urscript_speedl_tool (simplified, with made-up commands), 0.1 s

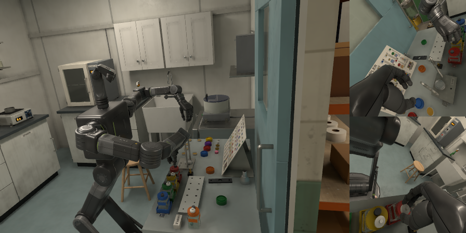R -88 717 1290, 0 100 0, -59 -1 81, 18, tips 15 28 125, 24 61 126, 7 62 125, -10 42 59, -22 41 54. L 19 565 1594, 0 100 0, -60 0 80, 27, tips 15 -26 125, 24 -67 125, 6 -68 125, -10 -40 66, -21 -39 60. Base. Camera 867, -3 32 95, 99 10 0

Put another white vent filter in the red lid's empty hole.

right: speedl(in_tool([-0.019, 0.052, 0.057, 0.00, 0.02, -0.16]), a=5)
right: rq_move(246)
right: set_thumb([0.000, 0.000, 0.000])
right: set_index([0.000, 0.000, 0.000])
right: set_middle([0.000, 0.000, 0.000])
right: set_ring([0.000, 0.000, 0.000])
right: set_little([0.000, 0.000, 0.000])
left: speedl(in_tool([-0.001, 0.005, 0.001, 0.00, 0.00, 0.00]), a=5)
left: rq_move(183)
left: set_thumb([0.000, 0.000, 0.000])
left: set_index([0.000, 0.000, 0.000])
left: set_middle([0.000, 0.000, 0.000])
left: set_ring([0.000, 0.000, 0.000])
left: set_little([0.000, 0.000, 0.000])
set_base([0.000, 0.000, 0.00])
